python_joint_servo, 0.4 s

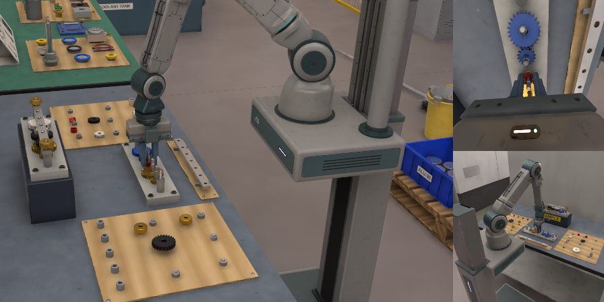R joints 17 43 13 120 -28 20 -73, 483 -40 34, 0 0 -100, -100 -5 0, 19. Torso joints 580. Base. Camera 768 1485 870, -28 -84 -46, -96 29 5
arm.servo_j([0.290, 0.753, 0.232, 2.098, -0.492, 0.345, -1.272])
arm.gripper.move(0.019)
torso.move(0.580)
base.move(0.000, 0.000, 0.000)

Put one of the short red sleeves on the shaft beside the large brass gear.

arm.servo_j([0.279, 0.772, 0.218, 2.094, -0.500, 0.326, -1.264])
arm.gripper.move(0.000)
